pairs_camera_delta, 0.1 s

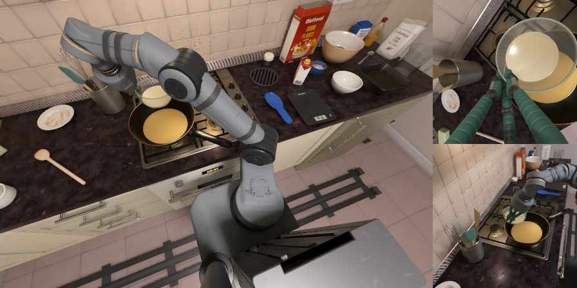R -323 -208 669, -10 7 99, 98 -19 11, 9. Camera 656, 0 -51 -86

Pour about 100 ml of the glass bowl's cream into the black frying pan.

position x=-5 y=+30 z=-24 rotation rx=-4.0 ry=-0.9 rz=+3.4 grip=-9
